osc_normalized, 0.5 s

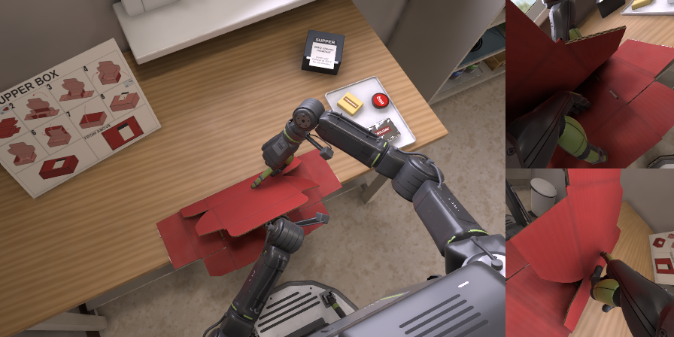R 510 -104 823, 2 -15 -99, -14 98 -15, 0, tips 29 83 80, 24 146 93, 6 40 64, -10 38 59, -13 28 93. L 388 -17 800, -5 1 -100, -99 11 5, 88, tips 15 5 124, 21 -98 125, 4 -98 125, -13 -99 121, -28 -99 105. Base. Camera 148 166 1885, 34 -17 -92, -42 -91 1

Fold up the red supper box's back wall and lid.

[-0.068, 0.001, -0.122, -0.011, -0.001, -0.017, 0.99, 0.000, 0.000, 0.000, 0.022, -0.009, 0.004, 0.000, 0.000, 0.000, 0.000, 0.000, 0.000, 0.000, 0.000, 0.000, -0.002, -0.001, 0.001, 0.000, 0.000, 0.000, -0.99, 0.000, 0.000, 0.000, 0.000, 0.000, 0.000, 0.001, -0.007, -0.001, 0.000, 0.000, 0.000, 0.000, 0.000, 0.000, 0.000, 0.000, 0.000]
